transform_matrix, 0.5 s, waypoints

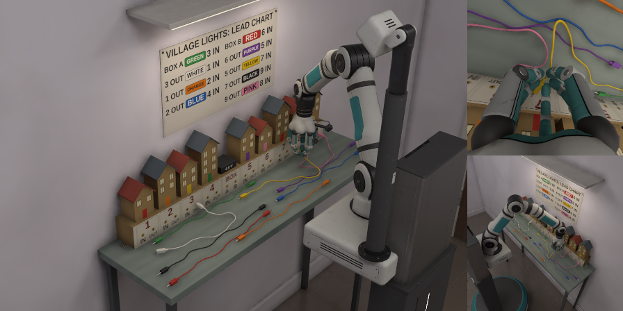R 527 -256 937, -1 2 -100, 62 79 1, 17, tips 0 -16 147, 16 -5 147, 9 13 147, -9 15 147, -16 -7 147. Base. Camera -800 1597 2229, 58 -64 -50, -74 -67 1
matrix: -0.786 0.618 -0.012 0.527 0.618 0.786 0.022 -0.256 0.023 0.010 -1.000 0.937; gripper: 0.017; thumb: 0.000 -0.016 0.147; index: 0.016 -0.005 0.147; middle: 0.009 0.013 0.147; ring: -0.009 0.015 0.147; little: -0.016 -0.007 0.147
base: 0.000 0.000 0.000

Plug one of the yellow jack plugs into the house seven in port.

matrix: -0.950 0.312 0.006 0.540 0.312 0.950 0.002 -0.227 -0.005 0.004 -1.000 0.900; gripper: 0.014; index: 0.016 -0.005 0.146; ring: -0.013 -0.002 0.140; little: -0.009 0.010 0.140
